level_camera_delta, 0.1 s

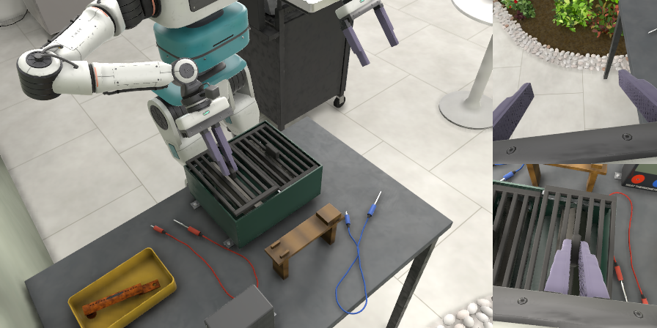R -100 790 727, 35 82 -46, -80 0 -61, 12. L 340 727 1106, 44 75 -50, -74 0 -67, 128. Base. Camera 1718, -5 73 68, 100 7 0

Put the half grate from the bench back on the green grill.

R500497501500500500489 L500500500 B500500500
